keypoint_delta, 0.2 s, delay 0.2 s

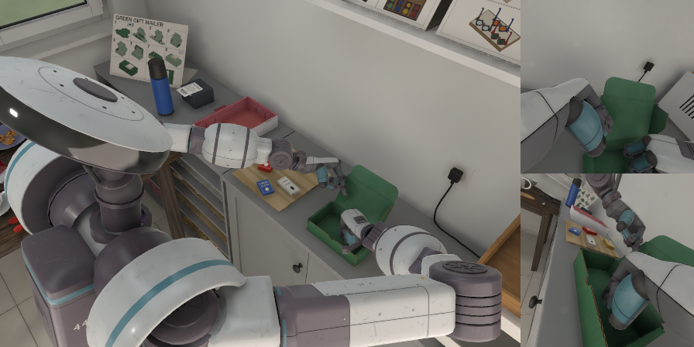R 270 1138 883, -8 96 25, -15 -26 95, 0, tips 30 55 100, 26 61 154, 9 54 93. L 269 1045 997, 54 61 -58, -74 0 -67, 0, tips 29 -54 100, 26 -58 153, 9 -55 93. Base. Camera 1958, -1 69 72, 100 1 0

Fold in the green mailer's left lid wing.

R499512501501501496501501496t501500500i500499500m500500500 L446486486497505503497505503t500498500i499497501m500500501 B500500500
